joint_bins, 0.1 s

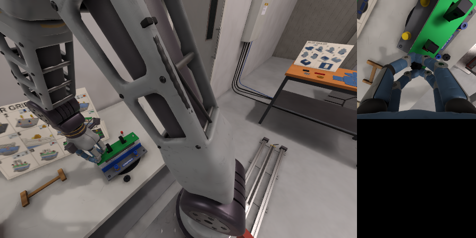R joints -21 20 124 -2 34 170, 689 157 121, 4 -1 -100, -84 -55 -3, 0, tips 21 -6 146, 18 0 144, -18 7 147, -18 0 142. Torso joints 435. Base. Camera 258 129 564, 51 -54 -66, -73 -69 0

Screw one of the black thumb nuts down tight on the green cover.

128 128 128 128 128 128 0 128 118 135 128 141 140 128 141 140 128 116 138 128 128 128 128
